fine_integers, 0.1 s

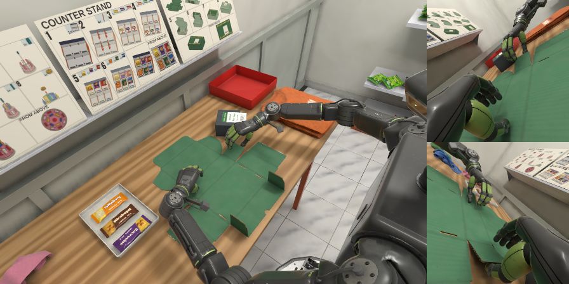R 605 -166 37, 23 44 -87, 40 77 50, 40, tips 15 19 124, 21 74 126, 4 74 126, -12 75 122, -28 77 109. L 612 73 29, 19 -46 -87, -36 79 -50, 37, tips 16 -22 124, 21 -74 125, 4 -74 125, -12 -75 122, -28 -77 109. Base. Camera 155 459 816, 49 -53 -70, -77 -64 -6
60458,-16599,3661,6976,28410,7541,4042,1495,1888,12443,2100,7420,12564,402,7439,12559,-1243,7504,12177,-2768,7707,10907,61230,7342,2917,-6235,28786,-7749,3746,1557,-2161,12354,2095,-7403,12543,409,-7411,12530,-1245,-7501,12168,-2758,-7666,10925,0,0,0

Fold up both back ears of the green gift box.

60512,-13656,6413,6976,28392,7519,4010,1526,1976,12448,2098,7435,12566,403,7517,12515,-1245,7525,12171,-2746,7651,10926,61021,7357,2219,-6246,28778,-7719,3980,1542,-1978,12395,2093,-7351,12563,409,-7412,12534,-1247,-7496,12167,-2752,-7656,10924,-4,2,-5
